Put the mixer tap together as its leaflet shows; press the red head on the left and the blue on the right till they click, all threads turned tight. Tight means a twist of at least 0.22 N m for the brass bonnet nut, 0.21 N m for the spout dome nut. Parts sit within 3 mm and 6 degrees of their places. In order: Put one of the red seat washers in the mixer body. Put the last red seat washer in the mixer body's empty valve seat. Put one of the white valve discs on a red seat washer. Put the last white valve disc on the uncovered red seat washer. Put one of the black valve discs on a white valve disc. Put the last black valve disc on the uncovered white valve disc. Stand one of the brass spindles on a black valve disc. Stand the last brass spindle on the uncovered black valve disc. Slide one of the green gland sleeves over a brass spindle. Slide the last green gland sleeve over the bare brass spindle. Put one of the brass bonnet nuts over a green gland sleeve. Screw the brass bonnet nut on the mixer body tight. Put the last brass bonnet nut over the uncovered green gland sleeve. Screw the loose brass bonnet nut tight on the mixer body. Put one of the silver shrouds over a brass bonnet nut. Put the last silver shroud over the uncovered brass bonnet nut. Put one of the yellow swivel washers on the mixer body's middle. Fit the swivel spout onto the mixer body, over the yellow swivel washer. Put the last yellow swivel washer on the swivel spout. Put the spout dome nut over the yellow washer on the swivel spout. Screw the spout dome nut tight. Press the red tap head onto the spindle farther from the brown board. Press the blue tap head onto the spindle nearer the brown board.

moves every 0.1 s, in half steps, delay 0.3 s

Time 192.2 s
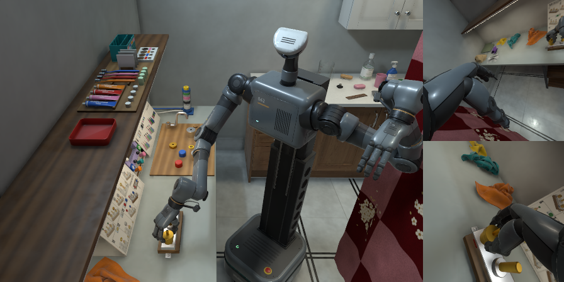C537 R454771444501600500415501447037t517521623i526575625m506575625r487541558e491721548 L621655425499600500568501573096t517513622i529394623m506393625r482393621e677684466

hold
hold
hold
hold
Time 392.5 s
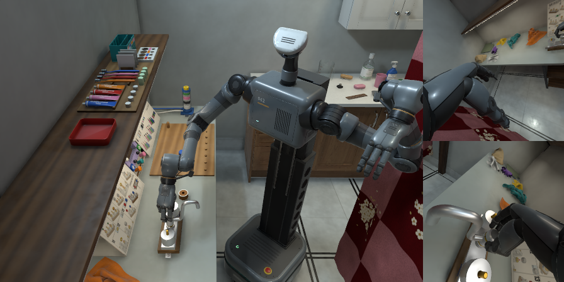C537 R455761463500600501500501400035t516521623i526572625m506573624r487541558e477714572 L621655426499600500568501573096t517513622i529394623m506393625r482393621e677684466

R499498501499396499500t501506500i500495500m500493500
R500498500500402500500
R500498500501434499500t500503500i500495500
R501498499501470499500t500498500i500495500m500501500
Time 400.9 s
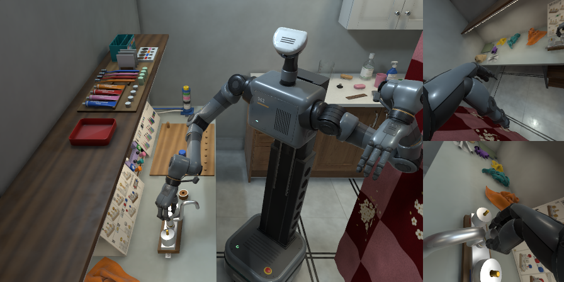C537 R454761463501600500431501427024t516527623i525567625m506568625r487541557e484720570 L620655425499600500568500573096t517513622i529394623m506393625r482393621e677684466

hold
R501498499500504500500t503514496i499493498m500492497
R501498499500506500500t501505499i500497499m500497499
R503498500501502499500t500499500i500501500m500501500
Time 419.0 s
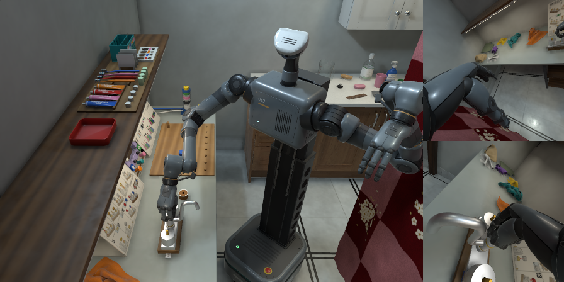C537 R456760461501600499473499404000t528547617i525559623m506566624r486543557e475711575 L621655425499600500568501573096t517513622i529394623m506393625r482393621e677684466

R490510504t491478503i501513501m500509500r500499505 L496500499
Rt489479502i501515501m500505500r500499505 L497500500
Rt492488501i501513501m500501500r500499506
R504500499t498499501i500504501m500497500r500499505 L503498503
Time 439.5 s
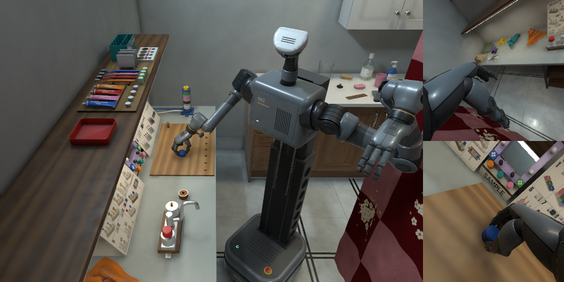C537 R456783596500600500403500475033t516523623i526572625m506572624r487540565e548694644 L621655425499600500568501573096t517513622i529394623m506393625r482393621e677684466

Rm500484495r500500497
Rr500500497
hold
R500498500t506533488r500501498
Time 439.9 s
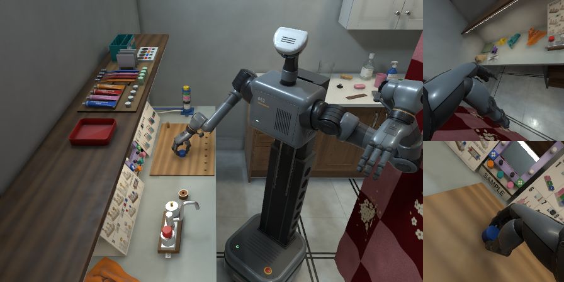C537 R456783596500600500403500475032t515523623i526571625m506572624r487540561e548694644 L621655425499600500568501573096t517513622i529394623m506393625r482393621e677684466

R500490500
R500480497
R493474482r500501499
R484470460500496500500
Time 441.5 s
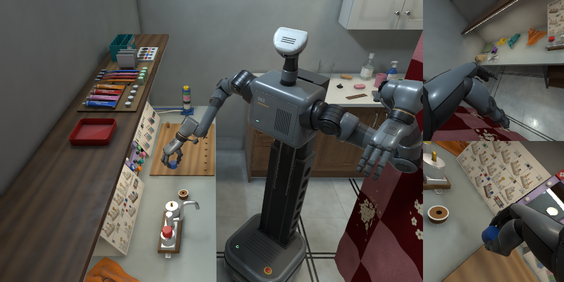C537 R449763544500600500412501452032t516523623i526572625m506571624r486543556e512703635 L621655425499600500568501573096t517513622i529394623m506393625r482393621e677684466

R504474395499484499500t506539484i498477493m500481493
R504474395497482500500t505535487i498479494m500483494
R504476395499482501500t506539484i498477493m500481493
R506478394500482500500t506543481i498475492m500479492
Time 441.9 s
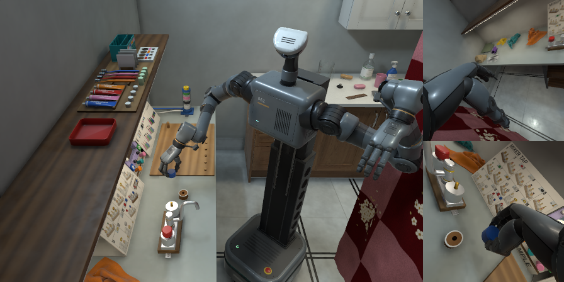C537 R450758522500600501419501441032t517523623i526572625m506571624r486543556e498710622 L621655425499600500568501573096t517513622i529394623m506393625r482393621e677684466

R504480395499484499500t507545479i498474491m500478491
R503484397499484499500
R501490409499486501500
R500496425499488501500
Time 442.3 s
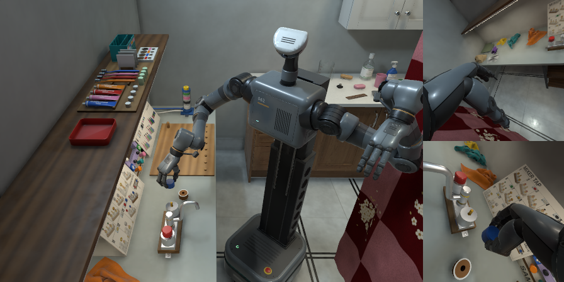C537 R451754502500600501427501432032t517523623i526572625m506571624r486543556e489714609 L621655425499600500568501573096t517513622i529394623m506393625r482393621e677684466

R499504450499492499500
R499508470499494499500
Rt506542481i498475491m500479491
R500502497499500501500t505536486i498478493m500483493
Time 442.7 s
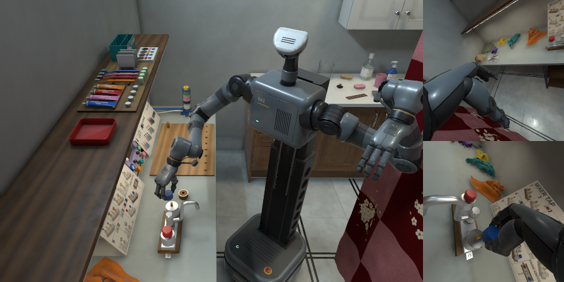C537 R451752483500600501434501425032t517523623i526572625m506571624r486543556e482717591 L621655425499600500568501573096t517513622i529394623m506393625r482393621e677684466

Rt505532489i498480495m500485495
hold
Ri498481494
hold
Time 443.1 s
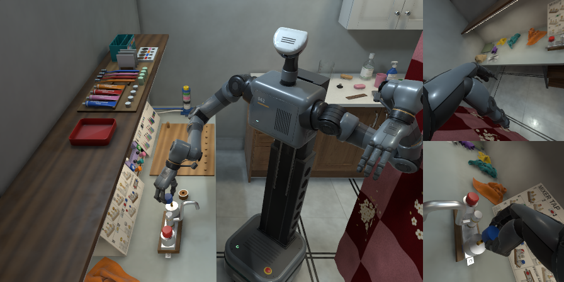C537 R451753481500600500435500424032t517523623i526572625m506571624r486543556e482717587 L621655425499600500568501573096t517513622i529394623m506393625r482393621e677684466

hold
R506502506499500501500
R513504507
R515510507499500501500
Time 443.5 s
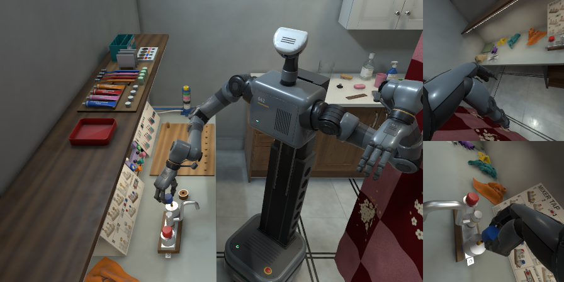C537 R451753481500600500435500424032t517523623i526572625m506571624r486543556e482717588 L621655425499600500568501573096t517513622i529394623m506393625r482393621e677684466

R514512506496500501500
R508514503
R501512501500500500500
R500512500
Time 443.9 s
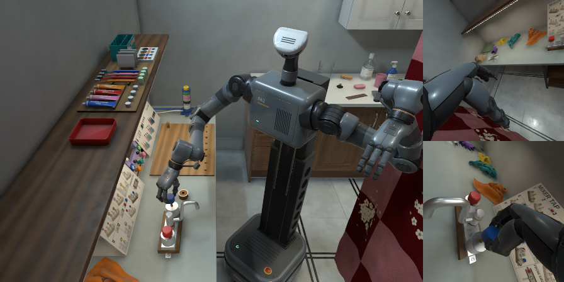C537 R454755482499600498435498424032t517523623i526572625m506571624r486543556e484718590 L621655425499600500568501573096t517513622i529394623m506393625r482393621e677684466

R500512500
R500512500
R500512500
R500514500
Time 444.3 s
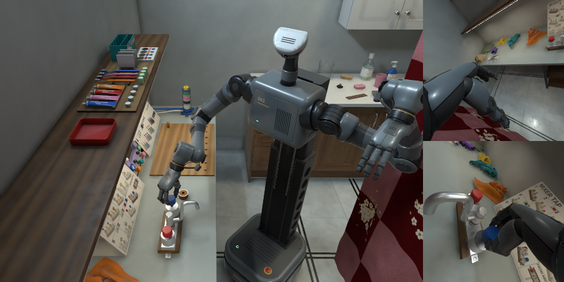C537 R454758482499600498435498424032t517523623i526572625m506571624r486543556e485719590 L621655425499600500568501573096t517513622i529394623m506393625r482393621e677684466

R500516500
R500522500t504537485i498478493m500483493
R499526501t505541482i498476492m500480492
R499524501t506545479i498474491m500478491
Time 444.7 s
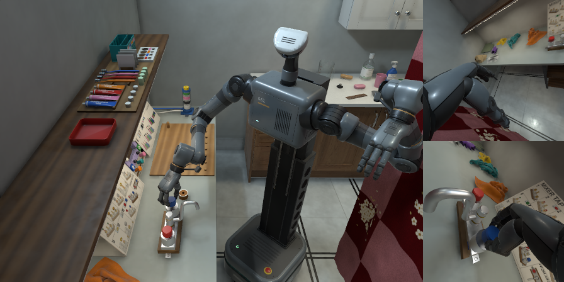C537 R454760482499600498435498424032t517523623i526571625m506571624r486543556e485720590 L621655426499600500568501573096t517513622i529394623m506393625r482393621e677684466

R499524501
R499530501
R499534501
hold
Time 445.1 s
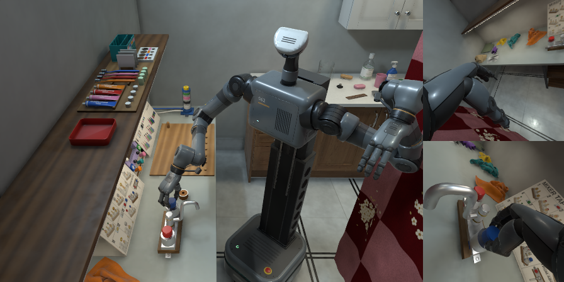C537 R454762482498600497435497424031t516522623i526571624m506571624r486543556e486720590 L621655426499600500568501573096t517513622i529394623m506393625r482393621e677684466

hold
hold
hold
hold
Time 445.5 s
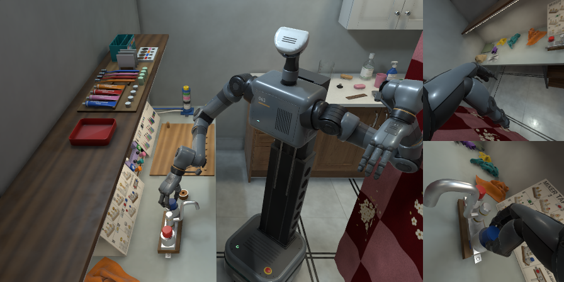C537 R454763482498600497435497424031t515522623i526570624m506571624r486543556e487721590 L621655426499600500568501573096t517513622i529394623m506393625r482393621e677684466

hold
R499518501
R499512501
R499506501e494494503
R499500501
R499496501
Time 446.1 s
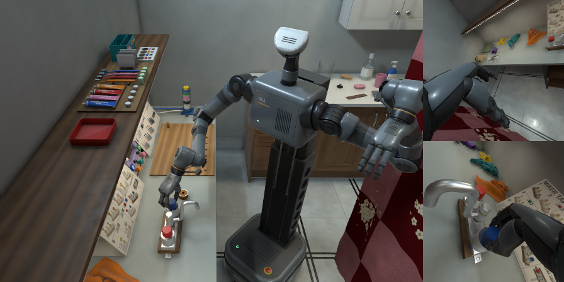C537 R454763482499600498435497424031t515522623i526571624m506571624r486543556e486721590 L621655426499600500568501573096t517513622i529394623m506393625r482393621e677684466

R499494501
Rt506540484i498479494m500482493
Rt506538486i498480495m500483494
R499494501t506542482i498478493m500481492
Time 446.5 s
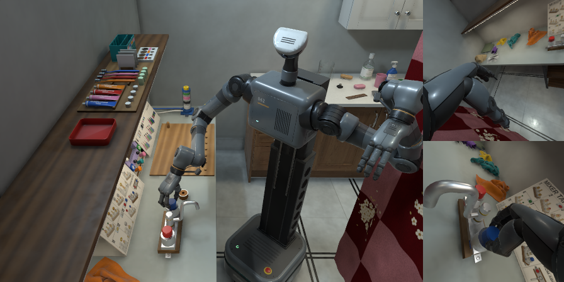C537 R454763482499600498435498424032t515522623i526571624m506571624r486543556e486720591 L621655425499600500568500573096t517513622i529394623m506393625r482393621e677684466

Rt507546479i498475492m500478491
Ri498475491
hold
Rt505536487i498481494m500483493
Rt501513498i499493499m500494499
R499494501t500499500i500501500m500501500
Rt500499500i500501500m500501500
Rt500499500i500502500m500502500
Rt500499500i500502500m500502500
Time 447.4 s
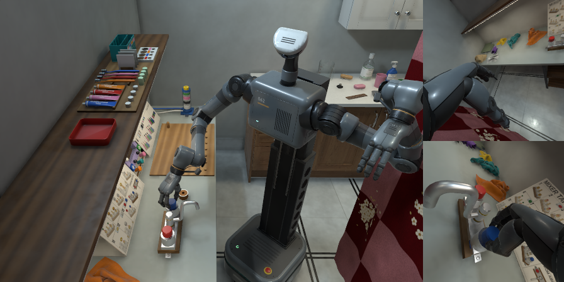C537 R454763482499600498435498424033t515521623i526572625m506571625r486543556e485720591 L621655425499600500568501573096t517513622i529394623m506393625r482393621e677684466

Rt500495500i500505500m500505500r500499502
Rt501489500i501511500m500510500r500499505
Rt501492500i501508500m500508500r500499505
Rt501496500i500503500m500504500r500499505
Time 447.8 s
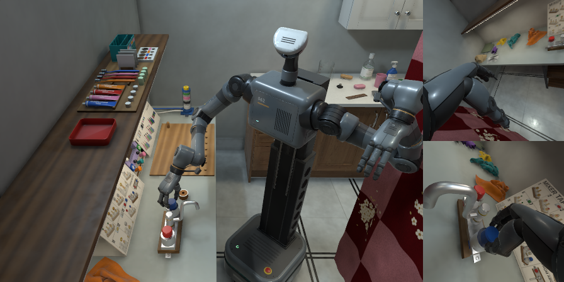C537 R454762482499600498435498424039t515519623i526575625m506574625r486543556e485719591 L621655425499600500568501573096t517513622i529394623m506393625r482393621e677684466

Rt501500500r500499505
Rr500499505
hold
hold
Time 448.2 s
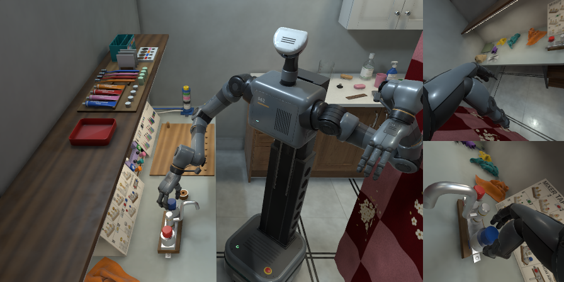C537 R454762482499600498435498424055t516511623i527583625m506583625r487541562e485719591 L621655425499600500568501573096t517513622i529394623m506393625r482393621e677684466

R500498500
hold
R500496500t500503500i500498500m500497500
R500486500t500509500i499492500m500491500
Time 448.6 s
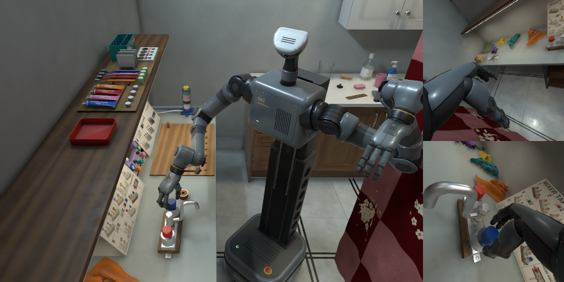C537 R454762482499600498435498424055t517511623i527582625m506582625r487540566e485719591 L621655425499600500568501573096t517513622i529394623m506393625r482393621e677684466

R501472499500498500500t500501500i500499500m500499500
R507454496500492500500t500506499i500497499m500498499r500500499
R513442490500484500500t500501500i500496500m500497500r500500501
R520442483500474500500t500504500
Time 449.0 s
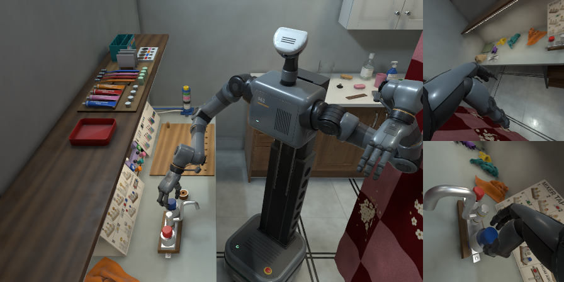C537 R454759482499600498435498424044t517516624i526577625m506577625r487540566e485719591 L621655425499600500568501573096t517513622i529394623m506393625r482393621e677684466

R530448479503468500500t500503500i500495500m500496500r500500501
R531454478501466501500t500504500i500496500m500496500
R530460476500464500500t500499500i500498500m500499500
R529462478501464499500t500504499i500496499m500497499r500500499
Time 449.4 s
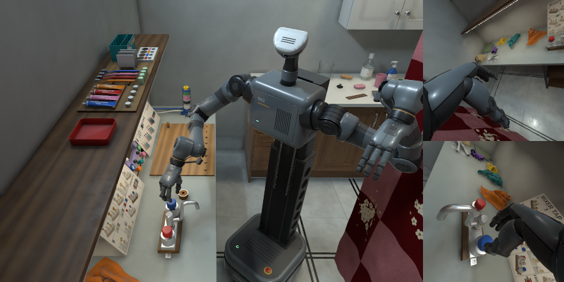C537 R458747479499600499449498414038t517519623i526573625m506574625r487540567e480714589 L621655425499600500568501573096t517513622i529394623m506393625r482393621e677684466

R529464478501464499500t500501500i500500499m500499500
R530468476501466499500t500502500i500499500m500499500
R530472476500466500500t501506500i500497500m500497500r500500498
R531480478500464500500t501511498i500494499m500494498r500500497
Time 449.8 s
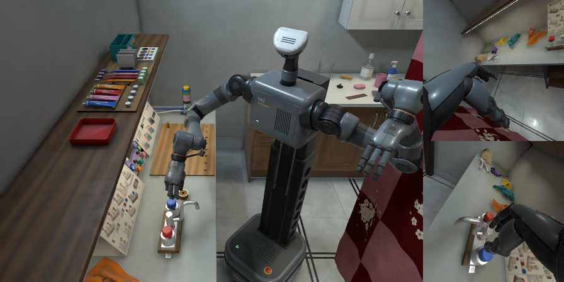C537 R465739474499600499474499403032t517522623i526570624m506571624r487540566e475710586 L621655425499600500568501573096t517513622i529394623m506393625r482393621e677684466

R530486479501466499500t500499500i500502500m500501500r500500501
R526496481501470499500m500503501
R520508483500474500500
R514520489499484499500
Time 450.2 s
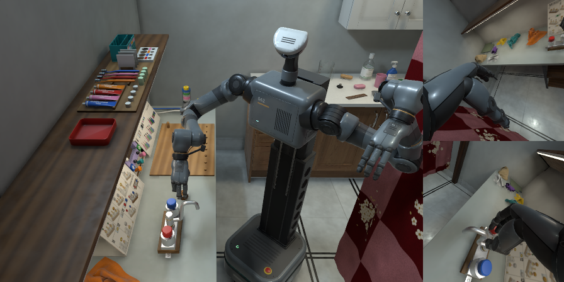C537 R472734469500600500500500400022t518529622i525567624m506567623r487540564e471706580 L621655425499600500568501573096t517513622i529394623m506393625r482393621e677684466

R507526496500492500500
R503524500
R500520500
R500524500
